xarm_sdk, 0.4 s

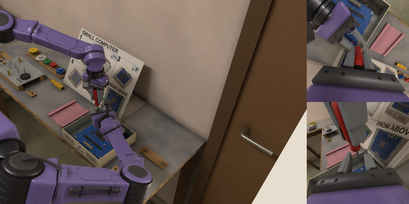R 543 45 89, 39 86 -31, 91 -41 0, 36. L 545 45 157, 0 0 -100, -28 96 0, 24. Base. Camera -56 -701 974, 60 45 -66, 65 -75 8
right.set_servo_cartesian([543.2, 44.6, 88.9, -179.1, -71.7, 64.8])
right.set_gripper_position(330)
left.set_servo_cartesian([544.6, 44.8, 156.6, -179.7, 0.2, -163.5])
left.set_gripper_position(215)
base.move(0.0, 0.0, 0.0)

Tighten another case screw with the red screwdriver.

right.set_servo_cartesian([524.7, 43.9, 89.0, -178.9, -71.7, 64.5])
left.set_servo_cartesian([526.3, 43.5, 189.4, -180.1, -0.3, -133.7])
left.set_gripper_position(106)
base.move(0.2, 0.0, 0.0)
